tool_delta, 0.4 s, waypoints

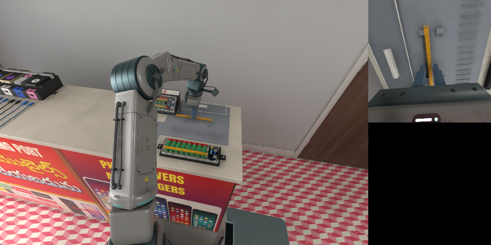R 48 556 664, -1 100 -1, -22 -1 -98, 18. Base. Head -77 42. Camera 583, 0 68 74, 100 0 0

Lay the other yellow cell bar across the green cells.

R500500506501501500500 B500500500
